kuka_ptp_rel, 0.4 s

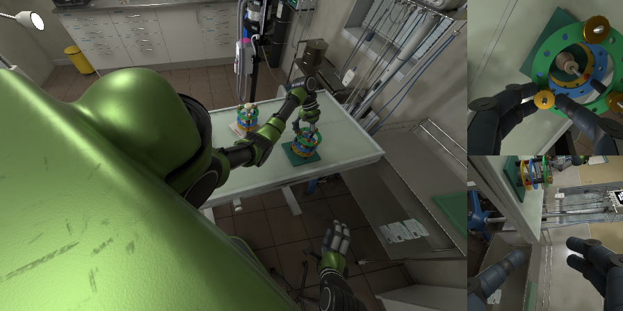R joints -25 -35 144 0 -68 1, 408 -72 197, 90 40 -17, 16 7 99, 49, tips 0 -34 145, 12 33 146, -12 33 146. L joints 13 43 67 43 -110 97, 691 295 170, 0 0 -100, 10 -99 0, 18, tips 0 19 145, 12 -16 147, -12 -15 147. Torso joints 655. Base. Head 52 57. Camera 77 56 812, 34 43 -84, 79 -62 0

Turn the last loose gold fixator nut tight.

R: PTP_REL {A1 -0.06, A2 -0.07, A3 0.04, A4 -0.05, A5 0.04, A6 0.06}
L: PTP_REL {A1 -0.69, A2 -7.03, A3 12.76, A4 -7.97, A5 16.41, A6 29.20}
L: GRIP(32.8)
L: SET_thumb({thumb_x 0.0, thumb_y 4.5, thumb_z 0.1})
L: SET_index({index_x 0.0, index_y -7.0, index_z -0.9})
L: SET_middle({middle_x 0.0, middle_y -10.3, middle_z -0.7})
